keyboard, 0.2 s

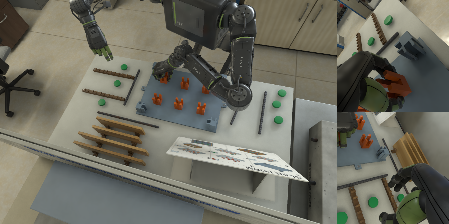R -355 723 679, 0 100 0, 41 0 -91, 49, tips 15 15 124, 23 79 125, 7 78 125, -10 40 66, -21 39 59. L -103 868 620, -4 99 -15, 96 0 -29, 31, tips 15 -23 124, 23 -69 125, 6 -69 125, -10 -43 56, -22 -42 51. Base. Camera 916, -8 89 44, 100 9 0

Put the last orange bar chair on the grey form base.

R> x1 L> f1 x15
